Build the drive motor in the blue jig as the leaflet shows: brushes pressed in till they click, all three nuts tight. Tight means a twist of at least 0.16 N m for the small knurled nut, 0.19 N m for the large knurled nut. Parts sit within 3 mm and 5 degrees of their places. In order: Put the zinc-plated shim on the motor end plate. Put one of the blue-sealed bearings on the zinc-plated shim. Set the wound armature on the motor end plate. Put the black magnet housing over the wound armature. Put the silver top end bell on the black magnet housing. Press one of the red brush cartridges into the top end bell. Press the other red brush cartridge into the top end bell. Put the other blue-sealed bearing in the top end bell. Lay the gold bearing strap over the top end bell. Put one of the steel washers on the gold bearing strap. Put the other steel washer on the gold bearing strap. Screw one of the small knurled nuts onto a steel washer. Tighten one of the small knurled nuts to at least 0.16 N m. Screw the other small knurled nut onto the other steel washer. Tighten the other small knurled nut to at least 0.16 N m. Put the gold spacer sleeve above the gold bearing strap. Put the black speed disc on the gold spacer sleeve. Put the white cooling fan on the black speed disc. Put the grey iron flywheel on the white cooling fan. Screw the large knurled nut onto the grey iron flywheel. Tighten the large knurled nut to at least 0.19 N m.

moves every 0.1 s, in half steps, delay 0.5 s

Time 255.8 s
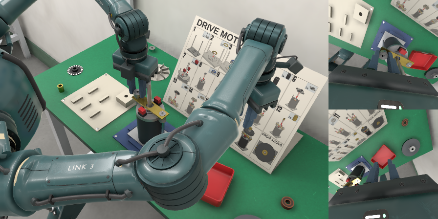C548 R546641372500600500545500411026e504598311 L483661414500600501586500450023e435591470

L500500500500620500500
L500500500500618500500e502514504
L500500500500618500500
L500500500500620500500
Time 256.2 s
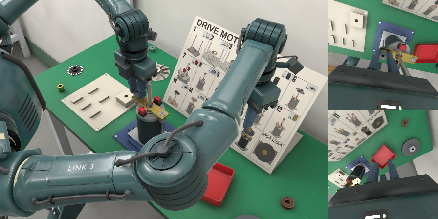C548 R546640372500600500545500411026e504598311 L483661414500600500558500418023e435593471

L502500500502620500500
L502500500502618500500
L502500500502618500500
L502500500500618500500e502510502
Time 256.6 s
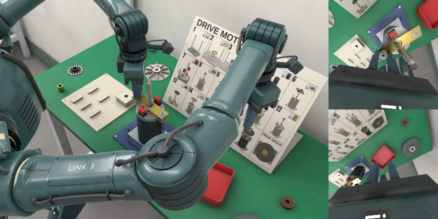C548 R546640372500600500545500411026e504598311 L483661414500600500476500403023e435597472

L502500500500620500500
L502500500502620500500
L502500500502618500500
L502500500502620500500
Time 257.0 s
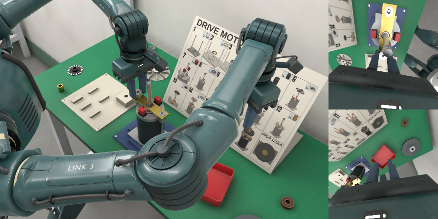C548 R545640372500600500545500411026e504598311 L483661414500600500411500455023e436602473

L502500500500618500500e500508502
L502500500500618500500
L502500500502618500500
L502500500502620500500
